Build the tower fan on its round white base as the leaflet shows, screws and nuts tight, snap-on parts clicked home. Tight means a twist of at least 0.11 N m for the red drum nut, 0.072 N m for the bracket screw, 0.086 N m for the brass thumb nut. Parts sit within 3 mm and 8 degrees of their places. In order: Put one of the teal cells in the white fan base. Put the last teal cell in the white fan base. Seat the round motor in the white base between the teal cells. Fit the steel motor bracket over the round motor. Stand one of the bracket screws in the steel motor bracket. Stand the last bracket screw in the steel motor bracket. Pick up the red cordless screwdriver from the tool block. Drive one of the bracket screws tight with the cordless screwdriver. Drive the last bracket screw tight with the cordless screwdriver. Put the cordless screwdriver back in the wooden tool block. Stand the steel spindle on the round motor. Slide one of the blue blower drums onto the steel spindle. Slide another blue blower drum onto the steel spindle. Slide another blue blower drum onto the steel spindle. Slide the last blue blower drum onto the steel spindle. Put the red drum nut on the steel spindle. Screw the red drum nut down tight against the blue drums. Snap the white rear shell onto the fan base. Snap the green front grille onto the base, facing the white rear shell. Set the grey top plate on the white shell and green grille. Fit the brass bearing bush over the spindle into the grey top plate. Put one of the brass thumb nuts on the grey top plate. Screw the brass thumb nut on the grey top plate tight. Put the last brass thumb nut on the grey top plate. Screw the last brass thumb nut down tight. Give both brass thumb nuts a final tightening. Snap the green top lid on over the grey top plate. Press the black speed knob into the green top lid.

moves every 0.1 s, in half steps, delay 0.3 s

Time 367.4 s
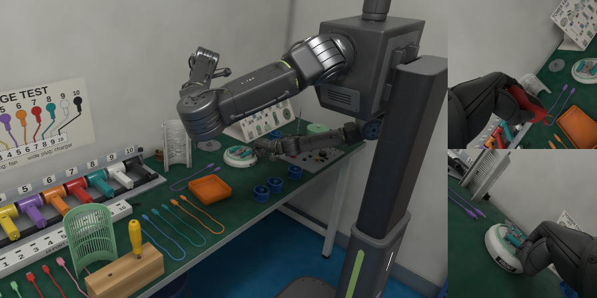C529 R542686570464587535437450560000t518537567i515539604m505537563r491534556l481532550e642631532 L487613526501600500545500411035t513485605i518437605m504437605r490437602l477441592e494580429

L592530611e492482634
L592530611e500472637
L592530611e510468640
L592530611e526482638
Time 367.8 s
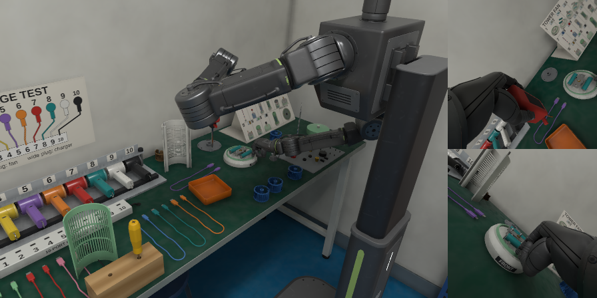C529 R542686570464587535437450560000t518537567i515539604m505537563r491534556l481532550e642631532 L502618545501600500545499411035t513485605i518437605m504437605r490437602l477441592e491582449

L590528611e541496634
L590530611500502500500e553496633
L590530609e562498626
L585532603e569504615
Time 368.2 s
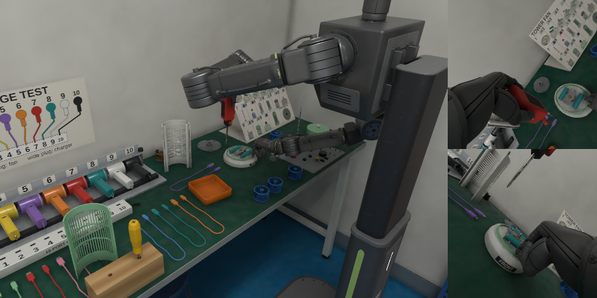C529 R542686570464587535437450560000t518537567i515539604m505537562r491534556l481532550e642631532 L516624563501600500545499411035t513485605i518437605m504437605r490437602l477441592e492579471

L576536592e573514597
L555546565e561522568
L534554536
L514542514
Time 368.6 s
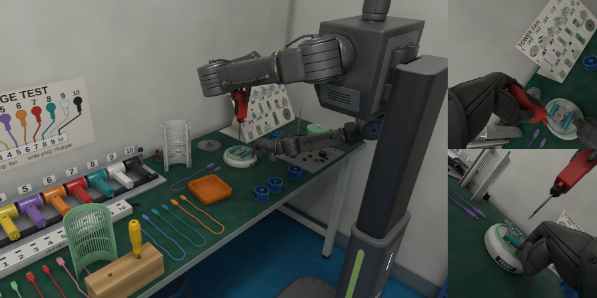C529 R542686570464587535437450560000t518537567i515539604m505537563r491534556l481532550e642631532 L530629581501600499544499410035t513485605i518437605m504437605r490437602l477441592e501579492

hold
hold
L500500496500500500500
hold
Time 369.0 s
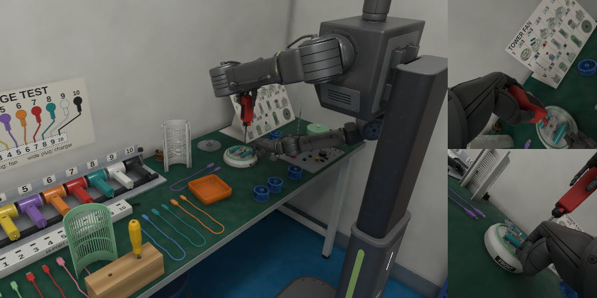C529 R542686570464587534438450560000t518537567i515539604m505537563r491534556l481532550e642631532 L536637588501600499544499410035t513485605i518437605m504437605r490437602l477441592e509582501

hold
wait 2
R498500496 L498498496
L496498496
hold
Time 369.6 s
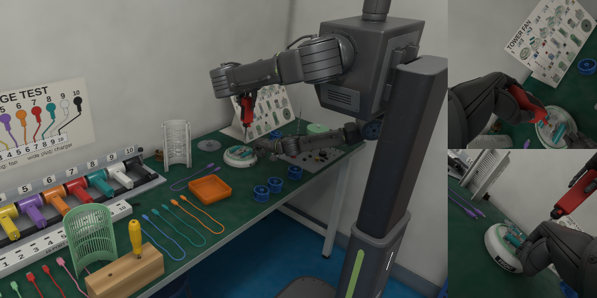C529 R542686570464587535437450560000t518537567i515539604m505537563r491534556l481532550e642631532 L536637588501600499544499410035t513485605i518437605m504437605r490437602l477441592e510583501

hold
L500496496
hold
hold
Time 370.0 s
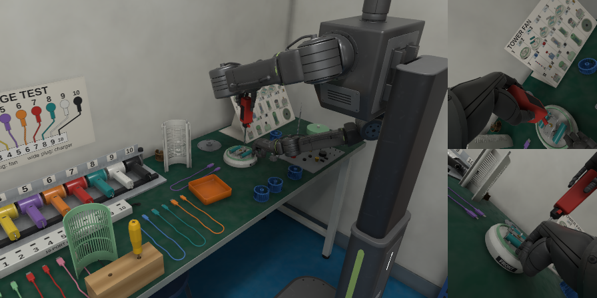C529 R542686570464587535437450560000t518537567i515539604m505537563r491534556l481532550e642631532 L535638588501600499544499410035t513485605i518437605m504437605r490437602l477441592e510583500

hold
R500504498
R500510498
R500514498
R502514498
R502516498
Ri500502501
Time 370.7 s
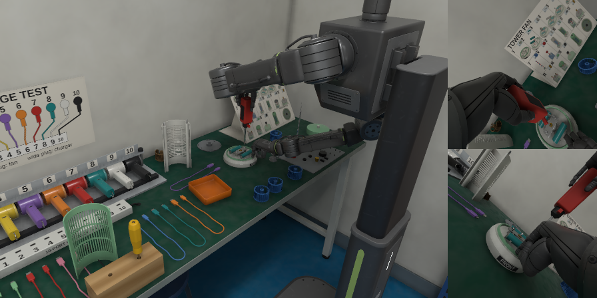C529 R542687570464587535438450560000t518537567i515539604m505537563r491534556l481532550e642631532 L535638588501600499544499410035t513485605i518437605m504437605r490437602l477441592e509583500

hold
hold
Ri500499500
R500512504i500498499
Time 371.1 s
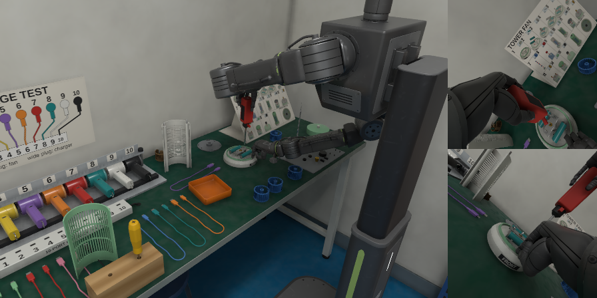C529 R542687569463586535438449560000t517537567i514542605m505537563r491534556l481532550e641631532 L535637587501600499544499410035t513485605i518437605m504437605r490437602l477441592e509583500

Ri500498499
R500512502i500499500
hold
hold
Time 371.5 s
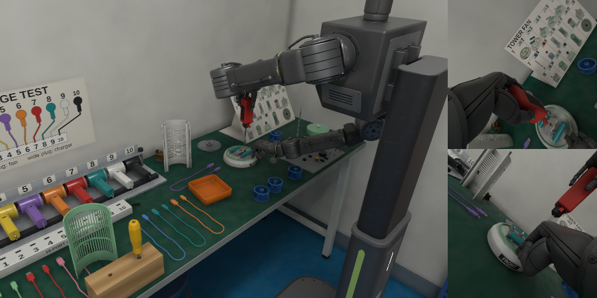C529 R542687569463586535438449560000t517537567i514541605m505537563r491534556l481532550e641631532 L535638587501600499544499410035t513485605i518437605m504437605r490437602l477441592e510583500

Ri500499500
R500512502
Ri500498499 L498500502
Ri500497499 L498504502
L500508502
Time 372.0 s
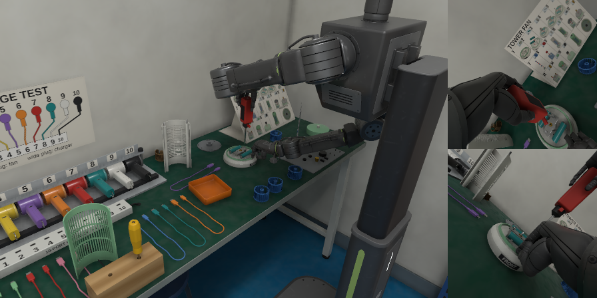C529 R542687569463586535438449560000t517537567i514542605m505537563r491534556l481532550e641631532 L535637587501600499544499410035t513485605i518437605m504437605r490437602l477441592e510583500

L500508502
L500506500
hold
R500510502
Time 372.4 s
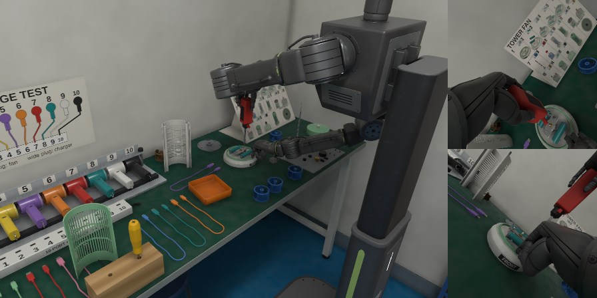C529 R542687569463586535438449560000t517537567i514541605m505537562r491534556l481532550e641631532 L535639588501600499544499410035t513485605i518437605m504437605r490437602l477441592e510583500

Ri501497499
hold
hold
hold
Ri500497499
